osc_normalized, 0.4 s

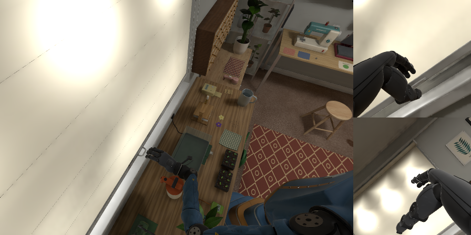R 383 -99 1861, -13 99 0, 94 12 31, 96, tips 17 -13 122, 29 106 124, 6 107 125, -18 107 121. L 520 578 1220, 62 61 -50, -36 -35 -87, 41, tips 17 -19 123, 26 -77 125, 6 -76 125, -15 -75 121. Camera 182 591 2075, 51 -21 -84, -35 -94 2

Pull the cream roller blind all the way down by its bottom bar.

[0.000, 0.000, 0.000, 0.000, 0.000, 0.000, -1.00, 0.000, 0.000, 0.000, 0.000, 0.000, 0.000, 0.000, 0.000, 0.000, 0.000, 0.000, 0.000, -0.255, -0.250, 0.241, 0.000, 0.000, 0.000, 0.04, 0.000, 0.000, 0.000, 0.000, 0.000, 0.000, 0.000, 0.000, 0.000, 0.000, 0.000, 0.000]
